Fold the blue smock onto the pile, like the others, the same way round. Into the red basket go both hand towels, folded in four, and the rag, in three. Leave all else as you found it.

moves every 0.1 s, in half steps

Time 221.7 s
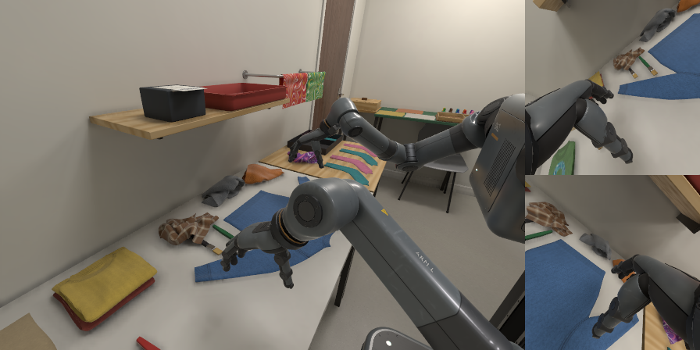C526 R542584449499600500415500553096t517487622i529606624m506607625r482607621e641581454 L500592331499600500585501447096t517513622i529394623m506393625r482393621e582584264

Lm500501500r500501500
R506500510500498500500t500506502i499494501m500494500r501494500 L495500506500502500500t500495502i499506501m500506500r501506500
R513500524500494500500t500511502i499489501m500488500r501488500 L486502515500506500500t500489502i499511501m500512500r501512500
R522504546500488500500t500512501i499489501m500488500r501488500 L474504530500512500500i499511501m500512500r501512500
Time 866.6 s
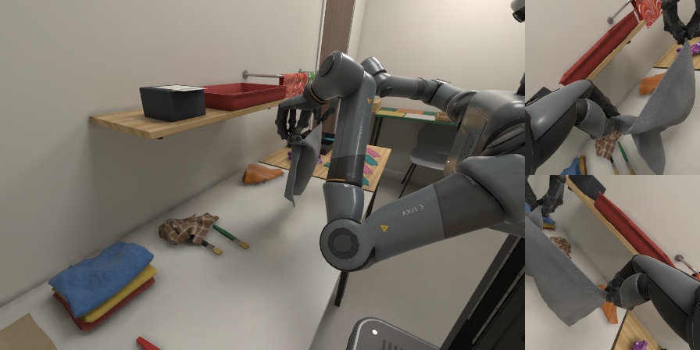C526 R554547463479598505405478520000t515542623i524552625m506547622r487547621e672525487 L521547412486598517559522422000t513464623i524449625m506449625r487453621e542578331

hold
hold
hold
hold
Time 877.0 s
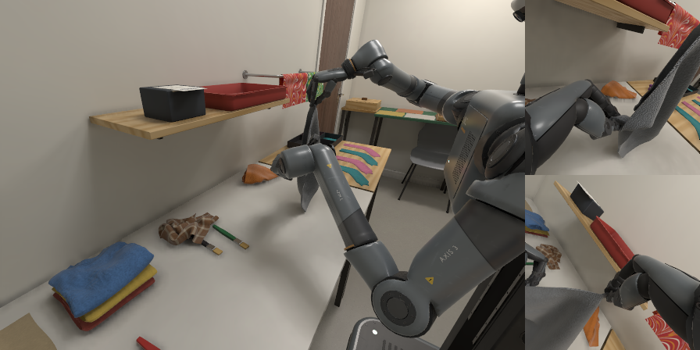C526 R545531460469593519406467510000t514542623i524552625m506547622r487547621e659526489 L529584429552563558573502432000t513464623i524450625m506449625r487453621e565597316

R496490496504500502500 L510514521509504487500
R497494496 L506508510
L503502504501502498500
hold
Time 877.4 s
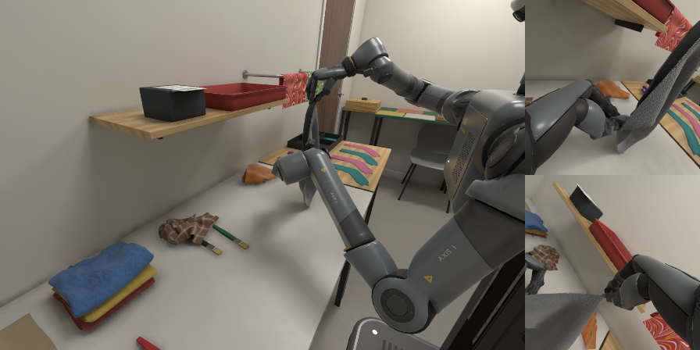C526 R545530459469593520406466509000t514542623i524552625m506547622r487547621e658526489 L530586432557557559572500430000t513464623i524450625m506449625r487453621e566598318

L498500499500500500500
hold
hold
Lt508466484i498520490m500509495r500496501
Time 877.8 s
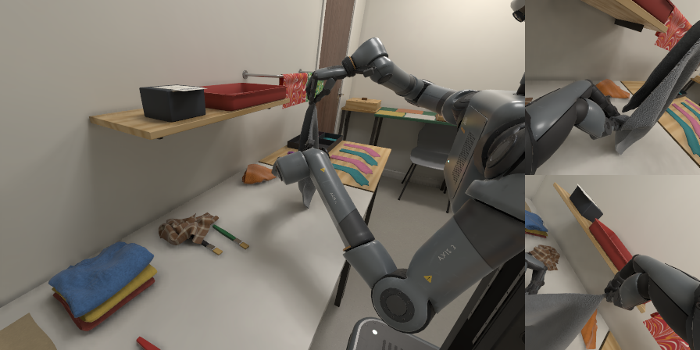C526 R545530459469593520406466509000t514542623i524552625m506547622r487547621e658526489 L530586432557557559572500430000t513464623i524450625m506449625r487453621e566598318

Lt505489495i500500498m500493499r499485502
Lt504512500i502479500m500480500r498476501
Lt504519501i502475500m500476501r498474501
Lt504523501i502476498m500480499r499485499
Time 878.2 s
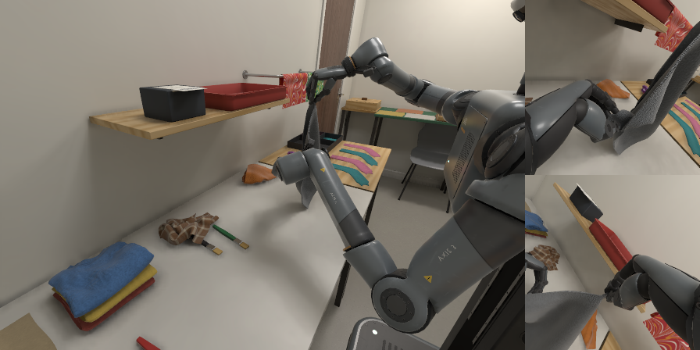C526 R545530459469593520406466509000t514542623i524552625m506547622r487547621e658526489 L530586432557557559572500430022t516471623i525434625m506432625r485431622e566598318

Lt501513500i501489499m500491499r499493499
Lt500504500i500497500m500498499
Lt499499500i500501501
hold
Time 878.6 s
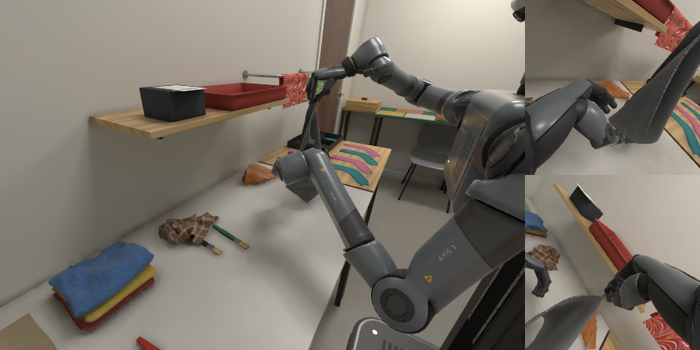C526 R545530459469593520406466509000t514542623i524552625m506547622r487547621e658526489 L530586432557557559572500430044t517484623i526423624m506423624r485424621e566598318

Li500501500
hold
hold
L497496496
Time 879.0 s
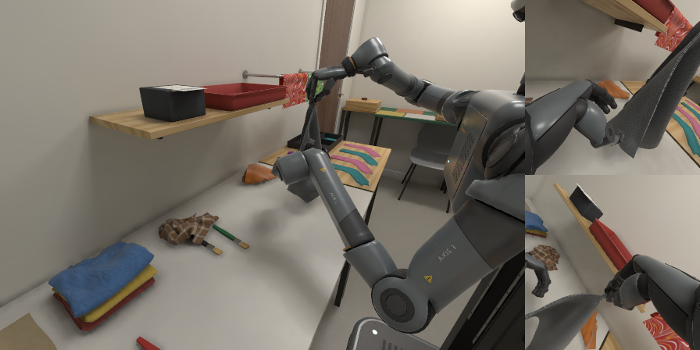C526 R545530459469593520406466509000t514542623i524552625m506547622r487547621e658526489 L530586432557557559572500430042t517483623i526424625m506423624r485424621e566598318

L494492490
L486486482
L480482477
L477480475
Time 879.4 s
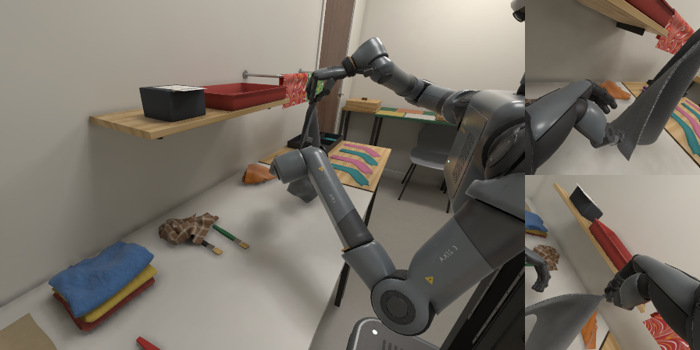C526 R545530459469593520406466509000t514542623i524552625m506547622r487547621e658526489 L527584429557557559572500430042t517483623i526424625m506423624r485424621e564597316

L476480472
L477478473
L477478473
L476480472
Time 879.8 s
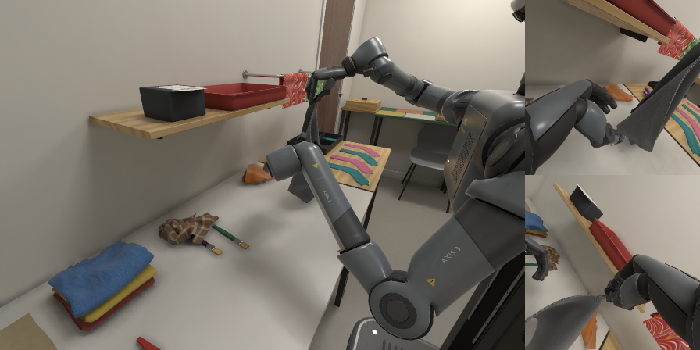C526 R545530459469593520406466509000t514542623i524552625m506547622r487547621e658526489 L522579423557557559572500430042t517483623i526424625m506423624r485424621e562595314

L477480475
L479482479
L484486483
L494492490
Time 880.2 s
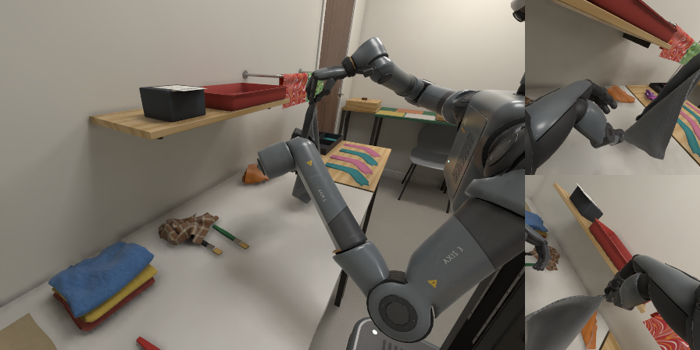C526 R545530459469593520406466509000t514542623i524552625m506547622r487547621e658526489 L518575419557557559572500430042t517483623i526424625m506423624r485424621e559593312

hold
hold
L500500500
hold
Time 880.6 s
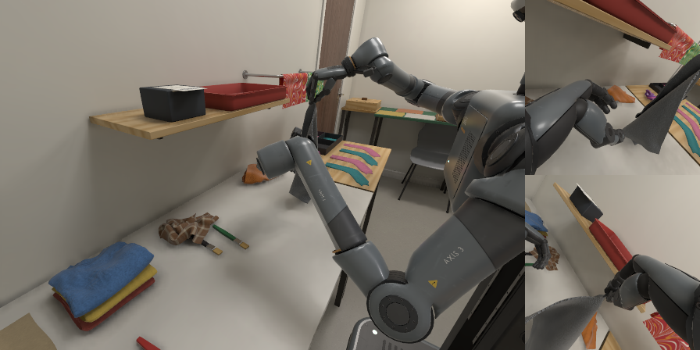C526 R545530459469593520406466509000t514542623i524552625m506547622r487547621e658526489 L518575418557557559572500430042t517483623i526424625m506423624r485424621e559593312

hold
hold
hold
hold
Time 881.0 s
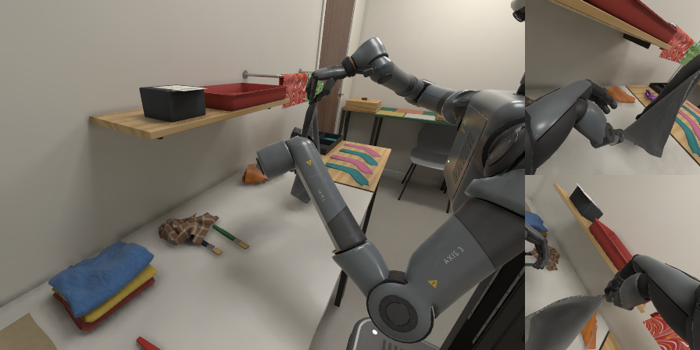C526 R545530459469593520406466509000t514542623i524552625m506547622r487547621e658526489 L518575418557557559572500430042t517483623i526424625m506423624r485424621e559593312

hold
hold
hold
hold
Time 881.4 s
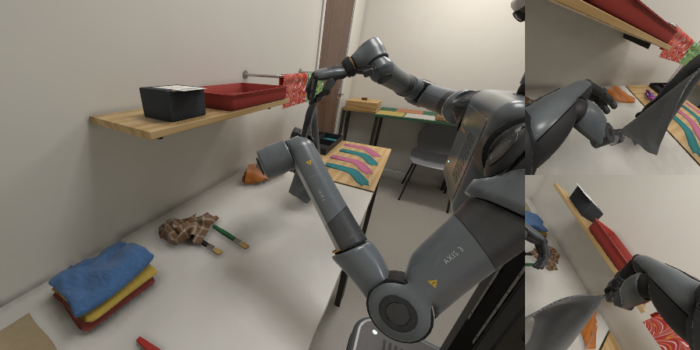C526 R545530459469593520406466509000t514542623i524552625m506547622r487547621e658526489 L518575418557557559572500430042t517483623i526424625m506423624r485424621e559593312

hold
hold
hold
hold
